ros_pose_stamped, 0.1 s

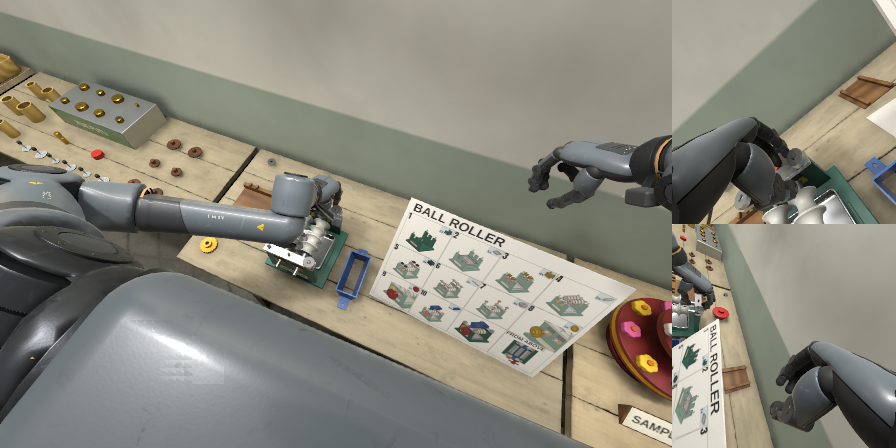R 522 -214 1149, 0 -1 -100, 78 62 0, 21, tips 17 28 123, 25 66 125, 6 65 125, -13 40 67. L 467 190 944, 1 1 -100, -100 5 -1, 30, tips 15 -25 123, 26 -73 125, 6 -70 124, -13 -40 67. Base. Head 22 60. Camera 113 27 1548, 46 18 -87, 37 -93 0
right_pose: {position: {x: 0.5222, y: -0.2136, z: 1.1488}, orientation: {x: 0.433, y: 0.901, z: -0.005, w: 0.004}}
right_gripper: {position: 0.0212}
right_thumb: {thumb_x: 0.0171, thumb_y: 0.0281, thumb_z: 0.1232}
right_index: {index_x: 0.0253, index_y: 0.0663, index_z: 0.1248}
right_middle: {middle_x: 0.0056, middle_y: 0.0654, middle_z: 0.1247}
right_ring: {ring_x: -0.0131, ring_y: 0.0403, ring_z: 0.0667}
left_pose: {position: {x: 0.4674, y: 0.1896, z: 0.9435}, orientation: {x: -0.688, y: 0.726, z: -0.001, w: 0.009}}
left_gripper: {position: 0.0299}
left_thumb: {thumb_x: 0.0152, thumb_y: -0.0254, thumb_z: 0.1233}
left_index: {index_x: 0.0259, index_y: -0.0731, index_z: 0.1250}
left_middle: {middle_x: 0.0056, middle_y: -0.0705, middle_z: 0.1243}
left_ring: {ring_x: -0.0131, ring_y: -0.0403, ring_z: 0.0667}
base: {forward: 0.0000, left: 0.0000, turn_left: 0.000}
head: {pan: 0.379, tilt: 1.050}

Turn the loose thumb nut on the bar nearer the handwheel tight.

right_pose: {position: {x: 0.5216, y: -0.2153, z: 1.1488}, orientation: {x: 0.433, y: 0.901, z: -0.004, w: 0.004}}
right_gripper: {position: 0.0214}
right_thumb: {thumb_x: 0.0172, thumb_y: 0.0281, thumb_z: 0.1232}
right_index: {index_x: 0.0251, index_y: 0.0664, index_z: 0.1248}
right_middle: {middle_x: 0.0056, middle_y: 0.0655, middle_z: 0.1247}
right_ring: {ring_x: -0.0132, ring_y: 0.0404, ring_z: 0.0663}
left_pose: {position: {x: 0.4662, y: 0.1653, z: 0.9438}, orientation: {x: -0.687, y: 0.727, z: 0.000, w: 0.007}}
left_gripper: {position: 0.0311}
left_thumb: {thumb_x: 0.0161, thumb_y: -0.0235, thumb_z: 0.1235}
left_index: {index_x: 0.0257, index_y: -0.0704, index_z: 0.1248}
left_middle: {middle_x: 0.0056, middle_y: -0.0699, middle_z: 0.1245}
left_ring: {ring_x: -0.0131, ring_y: -0.0403, ring_z: 0.0668}
